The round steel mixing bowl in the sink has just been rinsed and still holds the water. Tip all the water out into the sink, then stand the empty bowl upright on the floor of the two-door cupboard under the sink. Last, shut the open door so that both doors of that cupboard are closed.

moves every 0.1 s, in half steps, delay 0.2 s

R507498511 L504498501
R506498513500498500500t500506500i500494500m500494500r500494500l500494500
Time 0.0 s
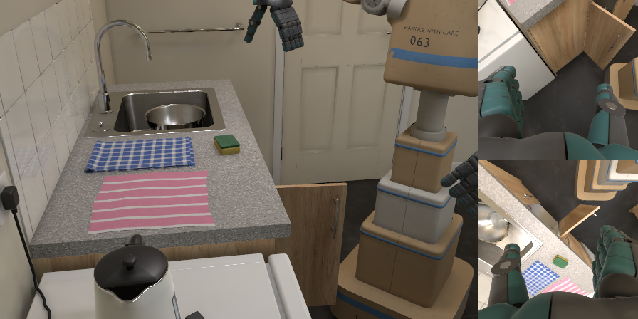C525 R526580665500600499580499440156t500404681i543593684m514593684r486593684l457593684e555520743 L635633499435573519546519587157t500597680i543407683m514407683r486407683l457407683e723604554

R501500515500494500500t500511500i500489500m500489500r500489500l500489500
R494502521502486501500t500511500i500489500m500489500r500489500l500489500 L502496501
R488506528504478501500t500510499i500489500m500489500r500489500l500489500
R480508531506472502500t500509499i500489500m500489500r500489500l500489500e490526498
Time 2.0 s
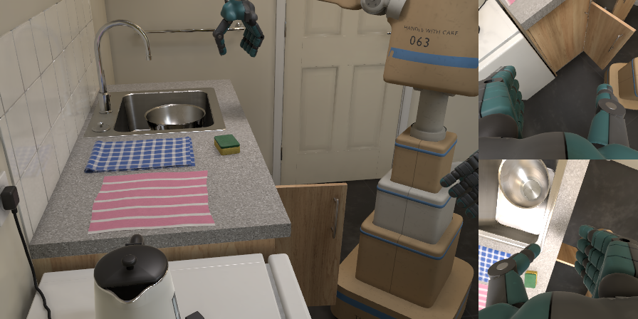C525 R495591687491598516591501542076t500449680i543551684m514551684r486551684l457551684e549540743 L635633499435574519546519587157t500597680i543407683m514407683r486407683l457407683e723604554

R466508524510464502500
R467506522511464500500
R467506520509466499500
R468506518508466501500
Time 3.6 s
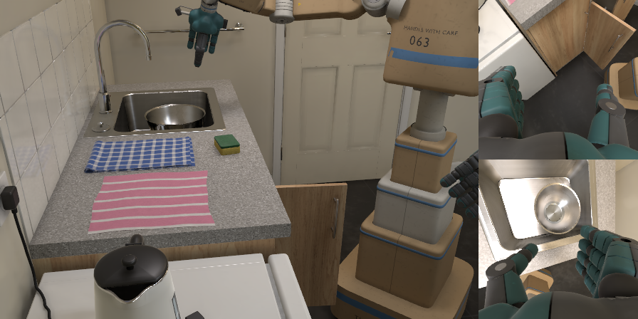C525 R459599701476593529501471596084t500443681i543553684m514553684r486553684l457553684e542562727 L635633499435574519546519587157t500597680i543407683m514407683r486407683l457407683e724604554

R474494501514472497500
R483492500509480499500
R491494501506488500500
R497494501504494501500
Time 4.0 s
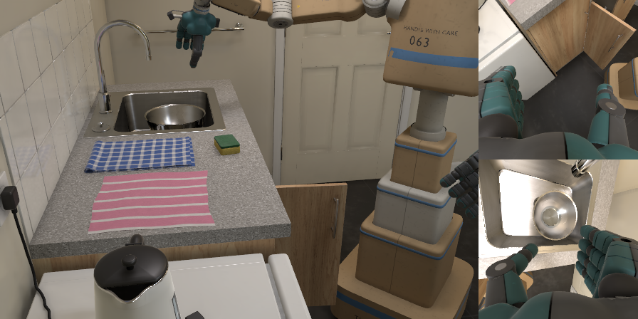C525 R452599701474591533478462590084t500443681i543553684m514553684r486553684l457553684e539564719 L635633499435574519546519587157t500597680i543407683m514407683r486407683l457407683e724604554

hold
R504496501
hold
hold
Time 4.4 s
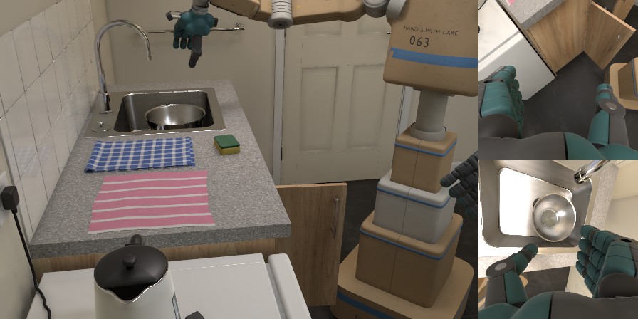C525 R451599701473590533474460588084t500443681i543553684m514553684r486553684l457553684e539564717 L635633499435574519546519587157t500597680i543407683m514407683r486407683l457407683e724604554

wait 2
R508492501
R510492502
R509492503
hold
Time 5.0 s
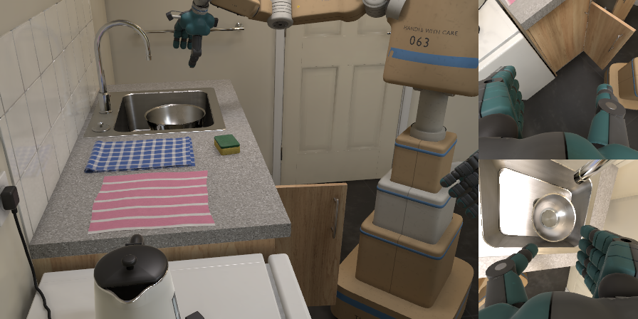C525 R451599701473590533474460588084t500443681i543553684m514553684r486553684l457553684e539564717 L635633499435574519546519587157t500597680i543407683m514407683r486407683l457407683e724604554

hold
hold
R504498501 L504498501
R506504502e496514482 L504506501e489506496
R506516502e496524482 L504516501e489518496
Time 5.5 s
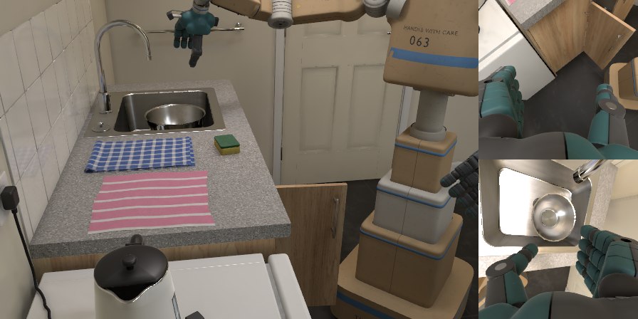C525 R451598701473590533474460588084t500443681i543553684m514553684r486553684l457553684e539564718 L635633499435574519546519587157t500597680i543407683m514407683r486407683l457407683e724604554

R506528502e496536482 L504528501e489528496
R504536501e495542483 L504536501e489536496
R506544502e497548484 L504546501e488542498
R506548502e498550487 L504550501e487542500
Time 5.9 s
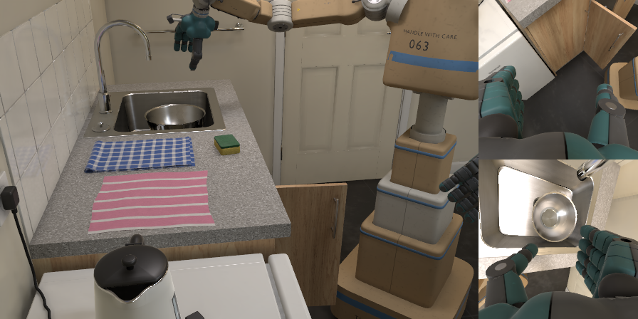C525 R451603701473590533475460588084t500443681i543553684m514553684r486553684l457553684e539568718 L635637499435574519546519587157t500597680i543407683m514407683r486407683l457407683e724608554

R506542502e497548486 L504546501e488540498
R506536502e495546483 L502538501e489538496
R506536502500500500500e495546483 L502536501e489538496
R506538502e495546483 L504538501e489538496
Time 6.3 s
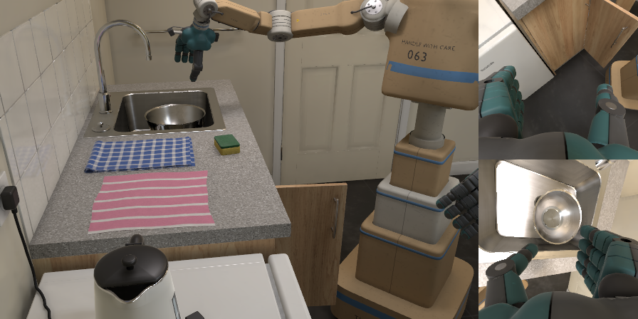C525 R451612701473590534475460588084t500443681i543553684m514553684r486553684l457553684e539578718 L635647500435574519546518587157t500597680i543407683m514407683r486407683l457407683e724618554

R504536501e495544483 L504536501e491538497
R504536501e497544486 L504538501e489538496
R506534502e497542486 L504536499e489536494
R506536502e497544486 L504536501e489538494
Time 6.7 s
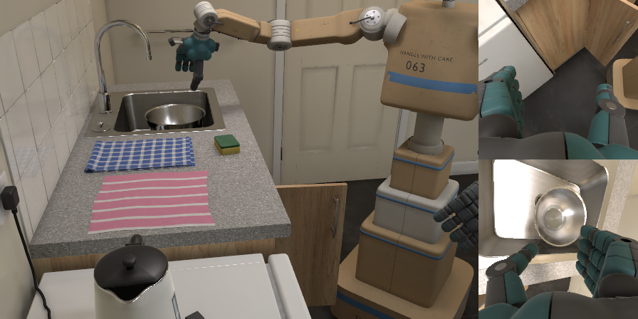C525 R451623701473590534474460588084t500443681i543553684m514553684r486553684l457553684e539587718 L635657500435574519546518587157t500597680i543407683m514407683r486407683l457407683e724627554

R506536500e497546486 L502538501e489540496
R504536499e497546486 L502538501e489540496
R504534501e497544486 L502536501e491538495
R506536502e496544488 L504536501e491540495
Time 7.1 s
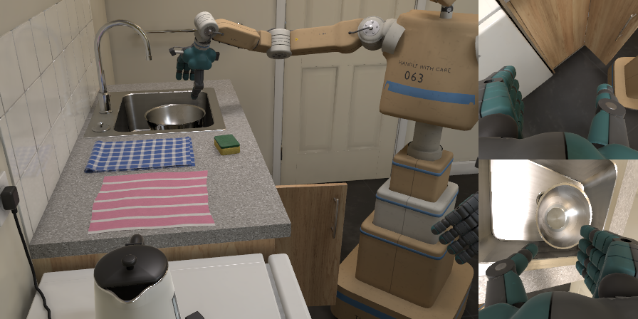C525 R451631701473590534474460588084t500443681i543553684m514553684r486553684l457553684e539595719 L635666499435574519546519587157t500597680i543407683m514407683r486407683l457407683e724636554

R506536502e496544488 L504536501e491540495
R506536502e496544488 L504538501e491540495
R503534503e496544488 L502536501e491540495
R504530501e494542487 L502530501e492540493
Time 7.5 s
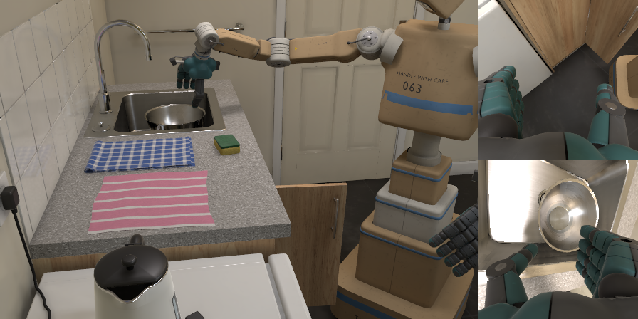C525 R451640701473590534474460588084t500443681i543553684m514553684r486553684l457553684e538604719 L635675499435574519546519587157t500597680i543407683m514407683r486407683l457407683e725645553

R506520502e494536487 L502520501e493532491
R506506502 Le492518493
hold
hold
